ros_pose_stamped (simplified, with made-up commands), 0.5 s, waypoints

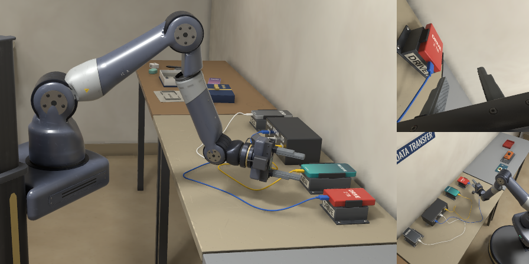R 384 -548 130, 21 -98 -6, 4 -6 100, 49. Base. Camera -1015 -1064 696, 82 48 -31, 52 -85 5
pose: {position: {x: 0.3844, y: -0.5483, z: 0.1298}, orientation: {x: 0.724, y: 0.086, z: 0.064, w: 0.681}}
gripper: {position: 0.0490}
base: {forward: 0.0000, left: 0.0000, turn_left: 0.000}

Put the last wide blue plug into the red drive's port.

pose: {position: {x: 0.3360, y: -0.4958, z: 0.1878}, orientation: {x: 0.721, y: 0.090, z: 0.063, w: 0.684}}
gripper: {position: 0.0695}
base: {forward: -0.0005, left: -0.0005, turn_left: 0.000}
